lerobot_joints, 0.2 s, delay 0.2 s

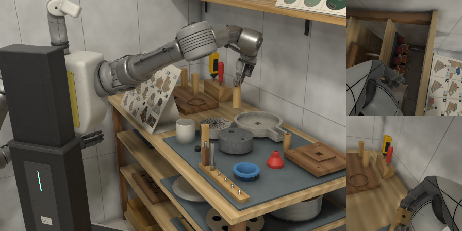R joints 68 135 -76 117 131 -45 -2, 386 -598 1018, 1 27 -96, 100 -6 -1, 23, tips 15 30 134, 25 69 135, 7 70 135, -11 46 61. L joints -41 13 -15 131 102 -40 40, 294 62 749, 20 -85 49, -84 11 53, 104, tips 9 10 133, 25 -112 135, 6 -113 135, -11 -113 131. Torso joints 605. Base. Camera -1194 -910 1520, 87 33 -37, 34 -94 -3
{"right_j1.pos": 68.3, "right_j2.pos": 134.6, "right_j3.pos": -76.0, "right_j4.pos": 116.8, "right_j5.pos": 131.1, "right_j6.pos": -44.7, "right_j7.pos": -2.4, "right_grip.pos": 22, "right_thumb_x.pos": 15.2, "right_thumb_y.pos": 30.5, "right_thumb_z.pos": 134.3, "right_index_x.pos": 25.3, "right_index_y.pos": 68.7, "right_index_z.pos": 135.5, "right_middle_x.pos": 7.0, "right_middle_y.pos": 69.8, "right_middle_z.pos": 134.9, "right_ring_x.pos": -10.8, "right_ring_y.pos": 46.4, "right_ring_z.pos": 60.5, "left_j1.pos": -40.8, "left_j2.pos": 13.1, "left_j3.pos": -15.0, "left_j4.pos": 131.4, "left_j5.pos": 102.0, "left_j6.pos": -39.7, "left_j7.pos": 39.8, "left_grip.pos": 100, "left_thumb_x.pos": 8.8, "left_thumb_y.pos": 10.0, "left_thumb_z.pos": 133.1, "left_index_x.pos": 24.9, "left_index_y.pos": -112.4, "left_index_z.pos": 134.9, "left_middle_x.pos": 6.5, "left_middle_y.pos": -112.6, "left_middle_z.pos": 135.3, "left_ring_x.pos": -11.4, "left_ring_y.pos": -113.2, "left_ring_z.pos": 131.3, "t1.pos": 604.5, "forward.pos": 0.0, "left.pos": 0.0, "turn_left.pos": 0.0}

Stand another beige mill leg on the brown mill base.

{"right_j1.pos": 63.8, "right_j2.pos": 126.1, "right_j3.pos": -66.8, "right_j4.pos": 123.4, "right_j5.pos": 121.0, "right_j6.pos": -40.2, "right_j7.pos": 12.6, "right_grip.pos": 8, "right_thumb_x.pos": 15.3, "right_thumb_y.pos": 52.5, "right_thumb_z.pos": 127.3, "right_index_x.pos": 23.6, "right_index_y.pos": 56.9, "right_index_z.pos": 131.6, "right_middle_x.pos": 6.1, "right_middle_y.pos": 60.8, "right_middle_z.pos": 131.6, "right_ring_x.pos": -10.8, "right_ring_y.pos": 46.5, "right_ring_z.pos": 60.6, "left_j1.pos": -40.8, "left_j2.pos": 13.1, "left_j3.pos": -15.0, "left_j4.pos": 131.4, "left_j5.pos": 101.9, "left_j6.pos": -39.6, "left_j7.pos": 39.8, "left_grip.pos": 100, "left_thumb_x.pos": 8.8, "left_thumb_y.pos": 9.9, "left_thumb_z.pos": 133.1, "left_index_x.pos": 24.9, "left_index_y.pos": -112.5, "left_index_z.pos": 134.8, "left_middle_x.pos": 6.5, "left_middle_y.pos": -112.6, "left_middle_z.pos": 135.3, "left_ring_x.pos": -11.4, "left_ring_y.pos": -113.2, "left_ring_z.pos": 131.3, "t1.pos": 604.5, "forward.pos": 0.0, "left.pos": 0.0, "turn_left.pos": 0.0}
